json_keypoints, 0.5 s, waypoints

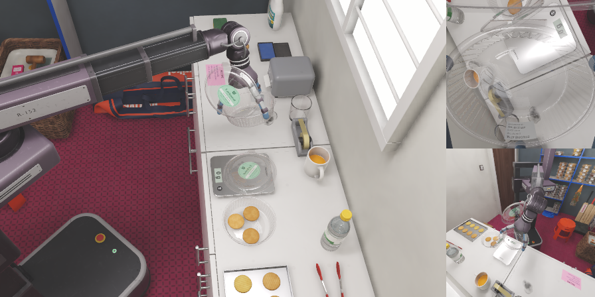R 676 -388 279, -9 -37 -93, 24 89 -38, 142, tips 0 -92 139, 80 46 139, -80 46 139. Camera -102 -875 1337, 46 34 -82, 63 -77 3
{"arm": {"points": [686.8, -343.7, 389.9, 656.0, -460.1, 309.3, 695.1, -315.2, 248.1], "thumb": [0.0, -91.9, 139.4], "index": [80.5, 46.3, 139.1], "middle": [-80.1, 45.8, 139.3]}}

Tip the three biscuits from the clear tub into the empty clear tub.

{"arm": {"points": [753.3, -264.8, 380.9, 719.7, -352.4, 270.6, 778.3, -202.4, 252.6], "thumb": [-1.0, -81.7, 143.7], "index": [66.5, 39.3, 145.1], "middle": [-61.9, 35.0, 147.2]}}
